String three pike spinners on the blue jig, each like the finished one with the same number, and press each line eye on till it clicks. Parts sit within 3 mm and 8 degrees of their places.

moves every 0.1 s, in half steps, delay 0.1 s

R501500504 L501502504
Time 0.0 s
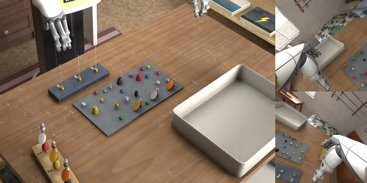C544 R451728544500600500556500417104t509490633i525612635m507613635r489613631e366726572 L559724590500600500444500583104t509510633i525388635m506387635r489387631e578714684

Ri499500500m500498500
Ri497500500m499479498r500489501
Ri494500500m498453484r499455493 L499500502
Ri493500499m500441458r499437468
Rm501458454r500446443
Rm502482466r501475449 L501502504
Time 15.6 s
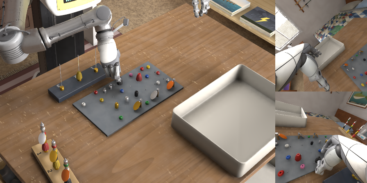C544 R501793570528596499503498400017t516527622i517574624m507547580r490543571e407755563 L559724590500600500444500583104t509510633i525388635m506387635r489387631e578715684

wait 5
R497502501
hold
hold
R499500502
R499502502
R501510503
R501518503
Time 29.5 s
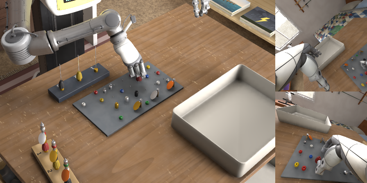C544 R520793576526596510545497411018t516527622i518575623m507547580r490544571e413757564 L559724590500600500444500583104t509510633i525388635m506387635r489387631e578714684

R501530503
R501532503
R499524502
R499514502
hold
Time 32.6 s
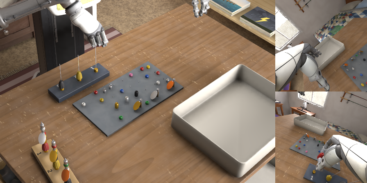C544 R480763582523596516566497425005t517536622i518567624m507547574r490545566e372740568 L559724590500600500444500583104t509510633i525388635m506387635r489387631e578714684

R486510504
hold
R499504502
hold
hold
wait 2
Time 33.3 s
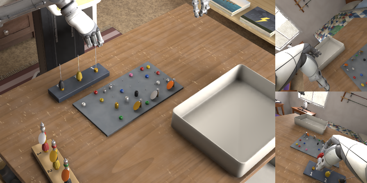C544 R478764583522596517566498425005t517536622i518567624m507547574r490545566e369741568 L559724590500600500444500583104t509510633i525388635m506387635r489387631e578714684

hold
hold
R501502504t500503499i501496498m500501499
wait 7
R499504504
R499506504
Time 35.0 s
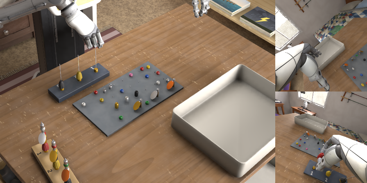C544 R478766583522596517566498425006t517536622i519567624m507548573r490545566e369742568 L559724590500600500444500583104t509510633i525388635m506387635r489387631e578714684

R499502502
hold
hold
R501516503
R501532503
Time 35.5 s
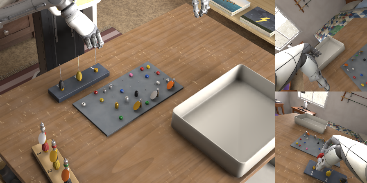C544 R478766583522596517566498425006t517536622i519567623m507548573r490545566e369742568 L559724590500600500444500583104t509510633i525388635m506387635r489387631e578714684

R499556502t499503499
R499574502t499503499
R499578504t499503499i500497499
R499572504t499503499
R499560502t499503499
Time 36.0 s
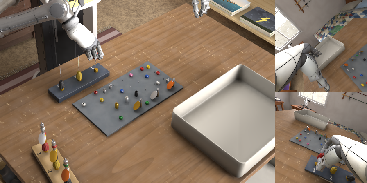C544 R478782583522596517566498425006t517536622i518567623m507548573r490545566e367749569 L559724590500600500444500583104t509510633i525388635m506387635r489387631e578714684

R499548502t499503499
R499532504t499503499
R499520504t499503499
R499510502t499503499
Rt499503499
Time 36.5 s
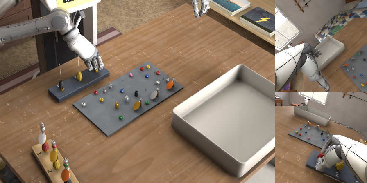C544 R478793583522596517566498425006t517536622i518567624m507548573r490545566e366755569 L559724590500600500444500583104t509510633i525388635m506387635r489387631e578714684

Rt499503499
Rt499503499
Rt499502499
Rt500501500i500499500
Rt500499500i500501500
hold
Rt500499500i500501500
Rt500499500i500501500
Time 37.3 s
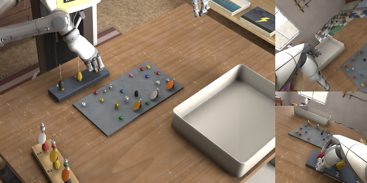C544 R478793583522596517566498425007t517535622i518568624m507548573r490545566e366755569 L559724590500600500444500583104t509510633i525388635m506387635r489387631e578714684

Rt500497500i500503500
hold
Rt500497500m500500503r500499502
Rm500499505r500499504
Rm500499505r500499504
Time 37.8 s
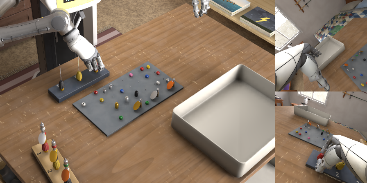C544 R478793583522596517566498425012t517531622i518571624m507548575r490544567e366755569 L559724590500600500444500583104t509510633i525388635m506387635r489387631e578714684

R499492502t500499500m500500504r500500503
R499478502r500500502
R501452503
R501428503
R501410503
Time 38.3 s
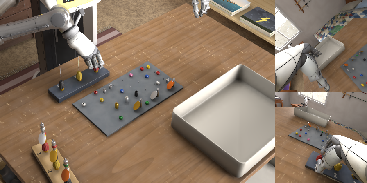C544 R478786583522596517566497425013t516530622i518572624m507547580r490544571e367750569 L559724590500600500444500583104t509510633i525388635m506387635r489387631e578714684

R499406502
R504420495
R510442482
R522466455499498502500
R533488427497500503500
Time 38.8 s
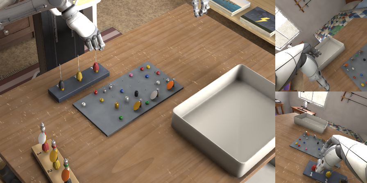C544 R479766581522596517566498425013t516530622i518572624m507547580r490544571e370742568 L559724590500600500444500583104t509510633i525388635m506387635r489387631e578714684

R542510413495500503500
R544526407494500504500
R544540407494500504500
R543552411494500504500
R540564414492502504500
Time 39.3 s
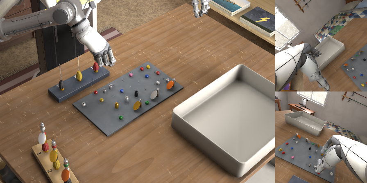C544 R490768558518597514567499426013t516530622i518572624m507547580r490544571e380746565 L559724590500600500444500583104t509510633i525388635m506387635r489387631e578714684

R537570422492502504500
R529576438
R521576456496500501500
R512566477
R505548491
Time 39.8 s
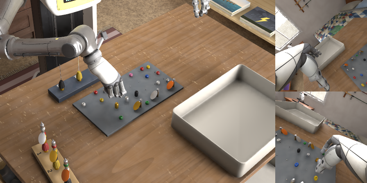C544 R499787539515598511567499426013t516530622i518572624m507547580r490544571e389755564 L559724590500600500444500583104t509510633i525388635m506387635r489387631e578714685

R500528500
R499512502
hold
hold
R501510504
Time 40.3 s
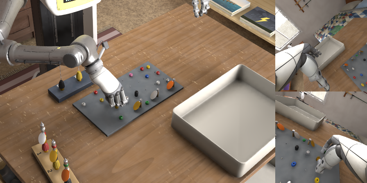C544 R499793537515598510567498426013t516530622i518572624m507547580r490544571e389758564 L559724590500600500444500583104t509510633i525388635m506387635r489387631e578714685

R503520505
R503530505
R501532504
R499524502
R499512502
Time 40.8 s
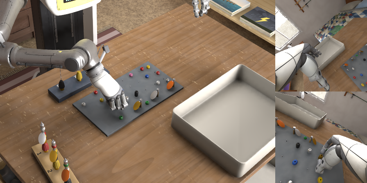C544 R500799538515598510567498426013t516530622i518572624m507547580r490544571e389761564 L559724590500600500444500583104t509510633i525388635m506387635r489387631e578714684

R499506502
hold
hold
hold
Rt501504500i500496500
Rt501505500i500495500
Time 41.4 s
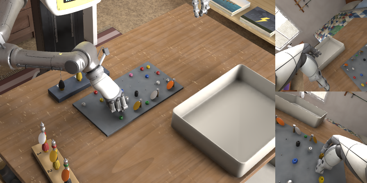C544 R500800538515598510567497426012t516531622i518571624m507547580r490544571e389761565 L559724590500600500444500583104t509510633i525388635m506387635r489387631e578714685

Rt501505500i500495500
Rt501505500i501495500
Rt501505500i501495500
Rt501505500i501494500
Rt500501499i500498499
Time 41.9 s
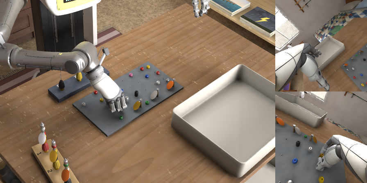C544 R500800538515598510567497426002t517538623i519564625m507547580r490544571e389761565 L559724590500600500444500583104t509510633i525388635m506387635r489387631e578714685

Rt500504498i500496497m500500498r500500498
R499496502t500504498m500500496r500500497
R499488502t501505499i501495498r500500497
R497470508m500500497r500500497
R494448517m500500497r500500497
R485432533t500504499m500500497r500500497
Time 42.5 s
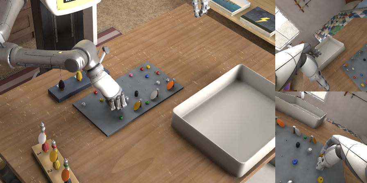C544 R500796538515598510567497426002t518538622i519564624m507547576r490544567e389758564 L559724590500600500444500583104t509510633i525388635m506387635r489387631e578714685

R476426553
R468428569m500500498r500501498
R464432576
R462438582e482466502
R461444584
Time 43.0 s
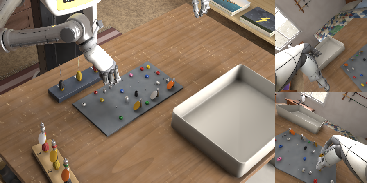C544 R493778552516598509567497426002t518538622i519564624m507548572r490544564e382749565 L559724590500600500444500583104t509510633i525388635m506387635r489387631e578714685

R460448588
R459452590
R461462584501500503500
R467472573
R474488557
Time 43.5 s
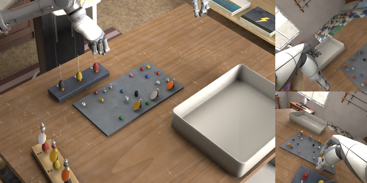C544 R482765574515598509567496425002t518538622i519564624m507548572r490545564e376740566 L559724590500600500444500583104t509510633i525388635m506387635r489387631e578714684

R483504537
R491510520
R497508508
hold
hold
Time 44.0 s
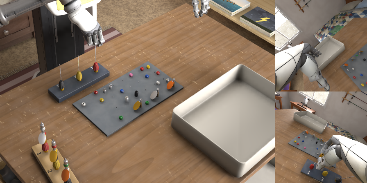C544 R478765583515598510567498425002t518538622i519564624m507548572r490545564e375739567 L559724590500600500444500583104t509510633i525388635m506387635r489387631e578714684

hold
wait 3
R501504504
R500506506
R501508504
R499508502
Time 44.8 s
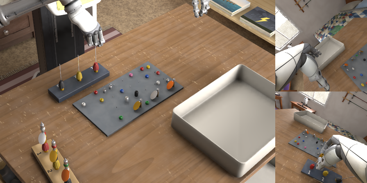C544 R478765583514598510567498426002t518538622i519564624m507548572r490545564e375739567 L559724590500600500444500583104t509510633i525388635m506387635r489387631e578714684

R499508502
R499508502
R499508502
hold
hold
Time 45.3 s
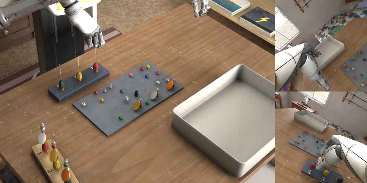C544 R478767583514598510567498426002t518538622i519564624m507548572r490545564e375740567 L559724590500600500444500583104t509510633i525388635m506387635r489387631e578714684

hold
R499516504
R501534504
R499556502
R499570502
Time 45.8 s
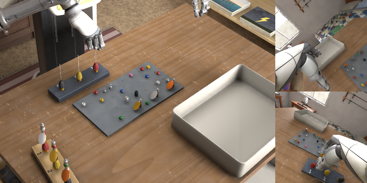C544 R478770583514598510567498426002t518538622i519564624m507548572r490545564e374742567 L559724590500600500444500583104t509510633i525388635m506387635r489387631e578714684

R499564504
R499552502
R499536502
R501522504
hold
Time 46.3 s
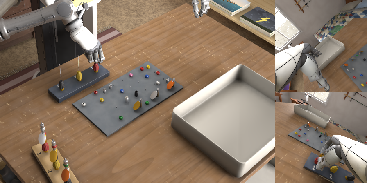C544 R478785583514598510567498426002t518538622i519564624m507548572r490545564e373749567 L559724590500600500444500583104t509510633i525388635m506387635r489387631e578714684

R499504502
hold
hold
Ri500497499
Rt500501500i500499500
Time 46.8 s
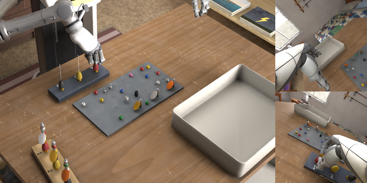C544 R478787583514598510567498426002t518538622i519564624m507548572r490545564e372750567 L559724590500600500444500583104t509510633i525388635m506387635r489387631e578714684

Rt500499500i500501500
hold
Rt500499500
Rt500499500i500501500
Rt500497500i500503500
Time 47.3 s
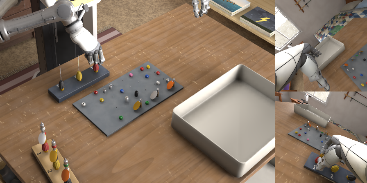C544 R478786583514598510567498426004t517536623i519566624m507548572r490545564e373750567 L559724590500600500444500583104t509510633i525388635m506387635r489387631e578714684

Rt499493499i499507499m500500502r500499502
Ri499505499m500499505r500499505
Rt499496500m500500506r500499506
R499500502m499500505r500500505
R499492502m499500503
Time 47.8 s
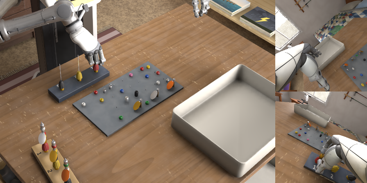C544 R478786583514598510567498426013t516530622i518571623m507547577r490543569e373750567 L559724590500600500444500583104t509510633i525388635m506387635r489387631e578714684

R499480502
R501458503m500500501
R501436503r500500501
R501418503
R503414499m500500501
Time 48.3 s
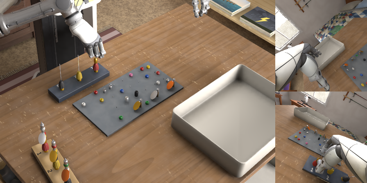C544 R478775583515598510567498426014t516530622i518572623m507547579r490544571e373745567 L559724590500600500444500583104t509510633i525388635m506387635r489387631e578714684

R513430492
R527454482
R547484467
R560508455
R569532447
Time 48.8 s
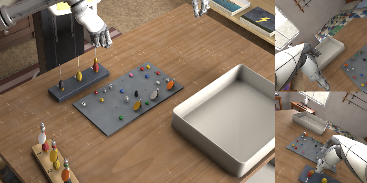C544 R486762577514598510567498426013t516530622i518572623m507547580r490544571e381738565 L559724590500600500444500583104t509510633i525388635m506387635r489387631e578714684

R571546446
R571558448
R567564451
R563568452
R560572453
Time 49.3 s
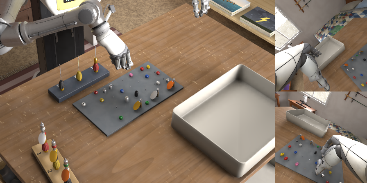C544 R505776563514598511567499426013t516530622i518572623m507547580r490544571e395746563 L559724590500600500444500583104t509510633i525388635m506387635r489387631e578714684

R551570460
R543564468
R528552480
R514540490
R505522497
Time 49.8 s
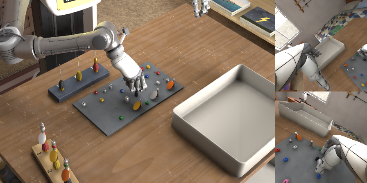C544 R517791554514598510567499426013t516530622i518572623m507547580r490544571e405755563 L559724590500600500444500583104t509510633i525388635m506387635r489387631e578714684

R500510500
R499504502
hold
hold
hold
R501508504
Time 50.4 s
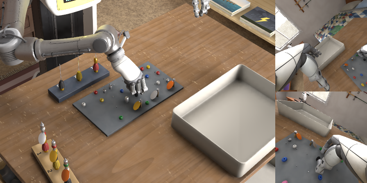C544 R517793553514598510567498426013t516530622i518572623m507547580r490544571e406757564 L559724590500600500444500583104t509510633i525388635m506387635r489387631e578714685

R503518505
R501530504
R499534502
R499524502
R499512502
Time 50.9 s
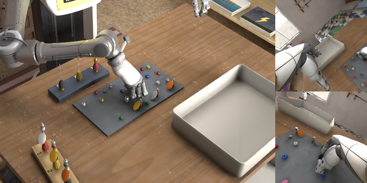C544 R518799554514598510567498426013t516530622i518572623m507547580r490544571e406760564 L559724590500600500444500583104t509510633i525388635m506387635r489387631e578714685

hold
R499502502
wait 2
Rt500504500i500497501
Rt501505500i500496501
Rt501506500i501495500
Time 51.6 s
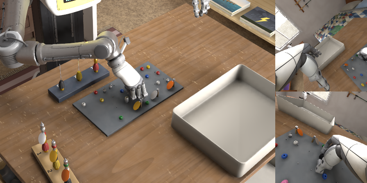C544 R518800554514598510567498426011t516531623i518571624m507547580r490544571e406761564 L559724590500600500444500583104t509510633i525388635m506387635r489387631e578714685

Rt501506500i501494500
Rt501505500i501494500
Rt501505500i500494500
Rt500502499i500498499
Rt500504498i500496497m500500498r500500498
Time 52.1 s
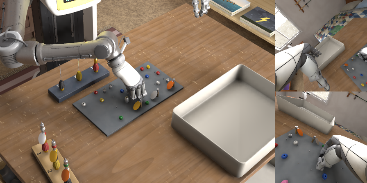C544 R518800554514598510567498426002t518538623i518565625m507547580r490544571e406761564 L559724590500600500444500583104t509510633i525388635m506387635r489387631e578714685

R497496501t500504498m500500496r500500497
R497488501t500505499i501495498r500500497
R490472505m500500497r500500497
R476456509m500500497r500500497
R454444516m500500497r500500497
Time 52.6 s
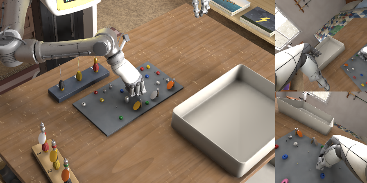C544 R515794554515598510567497425001t518539623i519564624m507547575r490544567e404757564 L559724590500600500444500583104t509510633i525388635m506387635r489387631e578714685

R431436523
R415434526t500504498m500501498r500501498e432468500
R408436528e423464503
R407440530e425462508
R406440529
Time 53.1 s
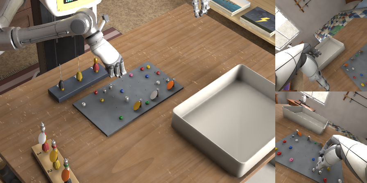C544 R496779560515598509567497425001t518539622i519564624m507548572r490545564e388750564 L559723590500600500444500583104t509510633i525388635m506387635r489387631e577715684

R403446530
R403448530
R408454528
R420466525
R439482519
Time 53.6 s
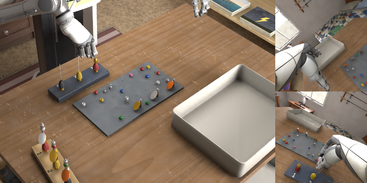C544 R471765567515598509566497425001t518539622i519564624m507548572r490545564e364740570 L559724590500600500444500583104t509510633i525388635m506387635r489387631e578714684

R461498514
R480508508
R492508504
hold
hold
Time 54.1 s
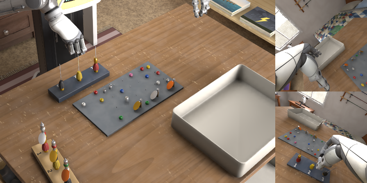C544 R463764570515598510567498426001t518539622i519564624m507548572r490545564e354737575 L559724590500600500444500583104t509510633i525388635m506387635r489387631e578714684

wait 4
R501504503
R501506504
R501508504
R499508504
R499508502
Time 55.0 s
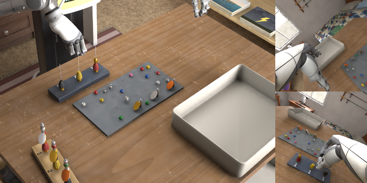C544 R463766570514598510567498426001t518539622i519564624m507548572r490545564e354738575 L559724590500600500444500583104t509510633i525388635m506387635r489387631e578714684

R499508502
R501506503
hold
hold
R499502504
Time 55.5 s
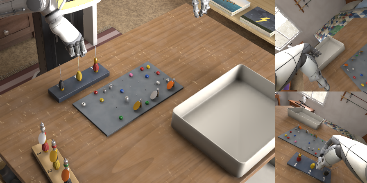C544 R464767570515598510567498426001t518539622i519564624m507548572r490545564e354738575 L559724590500600500444500583104t509510633i525388635m506387635r489387631e578714684

hold
hold
R499516502
R499534502
R499556504
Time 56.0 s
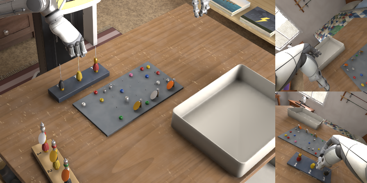C544 R463768570515598510567498426001t518539622i519564624m507548572r490545564e354739575 L559724590500600500444500583104t509510633i525388635m506387635r489387631e578714684

R501568504
R499564504
R499552504
R499536504
R499522502
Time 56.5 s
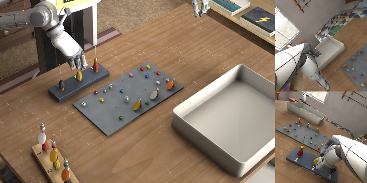C544 R463784570515598510567498426001t518539622i519564624m507548572r490545564e352745576 L559724590500600500444500583104t509510633i525388635m506387635r489387631e578714684

R499512502
hold
hold
hold
Rt500502500i501497499
Rt500501500i500499500
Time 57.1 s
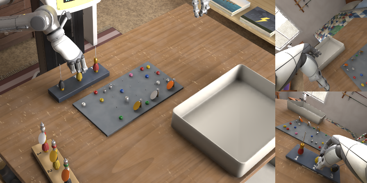C544 R463786570514598510567498426001t518539622i519564624m507548572r490545564e352746576 L559724590500600500444500583104t509510633i525388635m506387635r489387631e578714684

Rt500499500i500501500
hold
Rt500499499i500501499
Rt500498500i500501500
Rt499495500i499505500
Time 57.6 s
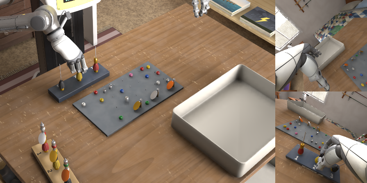C544 R463786570514598510567498426003t518538622i519566624m507548572r490545564e352746576 L559724590500600500444500583104t509510633i525388635m506387635r489387631e578714684

Rt499494500i499506499m500499504r500499503
Rt499495500i499504499m500499506r500499505
Rm500500506r500499506
R501496503t500498500m500500504
R501486504
